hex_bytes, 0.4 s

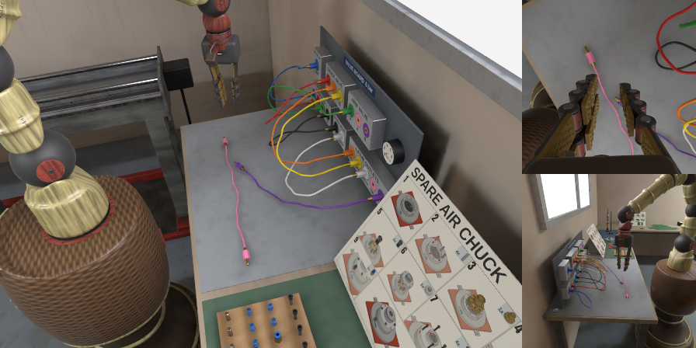R -141 553 965, -1 100 7, 99 3 -16, 27. Base. Camera 1506, -6 66 75, 100 9 0

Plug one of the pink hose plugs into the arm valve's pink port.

80D695B308387E94A3CC1800800800
